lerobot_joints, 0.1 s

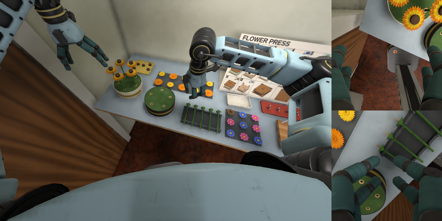R joints 85 49 -81 116 -95 100 54, 427 -180 153, 4 -10 -99, -98 -21 -2, 18, tips 19 -17 131, 19 17 131, -19 17 131, -19 -17 131. L joints 92 39 -66 80 -93 115 -50, 530 233 280, 0 0 -100, 0 -100 0, 112, tips 19 66 131, 19 -66 131, -19 -66 131, -19 66 131. Torso joints 666. Base. Camera 121 -10 549, 50 -7 -86, -14 -99 0
{"right_j1.pos": 85.3, "right_j2.pos": 49.2, "right_j3.pos": -81.3, "right_j4.pos": 116.1, "right_j5.pos": -94.8, "right_j6.pos": 100.1, "right_j7.pos": 54.2, "right_grip.pos": 16, "right_thumb_x.pos": 18.6, "right_thumb_y.pos": -17.3, "right_thumb_z.pos": 131.2, "right_index_x.pos": 18.6, "right_index_y.pos": 17.2, "right_index_z.pos": 131.3, "right_middle_x.pos": -18.6, "right_middle_y.pos": 17.2, "right_middle_z.pos": 131.3, "right_ring_x.pos": -18.6, "right_ring_y.pos": -17.2, "right_ring_z.pos": 131.3, "left_j1.pos": 92.0, "left_j2.pos": 39.1, "left_j3.pos": -65.8, "left_j4.pos": 79.7, "left_j5.pos": -93.3, "left_j6.pos": 115.3, "left_j7.pos": -49.8, "left_grip.pos": 100, "left_thumb_x.pos": 18.6, "left_thumb_y.pos": 66.1, "left_thumb_z.pos": 131.0, "left_index_x.pos": 18.6, "left_index_y.pos": -66.1, "left_index_z.pos": 131.0, "left_middle_x.pos": -18.6, "left_middle_y.pos": -66.1, "left_middle_z.pos": 131.0, "left_ring_x.pos": -18.6, "left_ring_y.pos": 66.1, "left_ring_z.pos": 131.0, "t1.pos": 665.7, "forward.pos": 0.0, "left.pos": 0.0, "turn_left.pos": 0.0}

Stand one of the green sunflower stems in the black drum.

{"right_j1.pos": 84.0, "right_j2.pos": 50.1, "right_j3.pos": -82.6, "right_j4.pos": 119.1, "right_j5.pos": -97.6, "right_j6.pos": 97.9, "right_j7.pos": 43.2, "right_grip.pos": 16, "right_thumb_x.pos": 18.6, "right_thumb_y.pos": -17.4, "right_thumb_z.pos": 131.2, "right_index_x.pos": 18.6, "right_index_y.pos": 17.1, "right_index_z.pos": 131.3, "right_middle_x.pos": -18.6, "right_middle_y.pos": 17.1, "right_middle_z.pos": 131.3, "right_ring_x.pos": -18.6, "right_ring_y.pos": -17.1, "right_ring_z.pos": 131.3, "left_j1.pos": 92.0, "left_j2.pos": 39.1, "left_j3.pos": -65.8, "left_j4.pos": 79.7, "left_j5.pos": -93.3, "left_j6.pos": 115.3, "left_j7.pos": -49.8, "left_grip.pos": 100, "left_thumb_x.pos": 18.6, "left_thumb_y.pos": 66.1, "left_thumb_z.pos": 131.0, "left_index_x.pos": 18.6, "left_index_y.pos": -66.1, "left_index_z.pos": 131.0, "left_middle_x.pos": -18.6, "left_middle_y.pos": -66.1, "left_middle_z.pos": 131.0, "left_ring_x.pos": -18.6, "left_ring_y.pos": 66.1, "left_ring_z.pos": 131.0, "t1.pos": 665.7, "forward.pos": 0.0, "left.pos": 0.0, "turn_left.pos": 0.0}
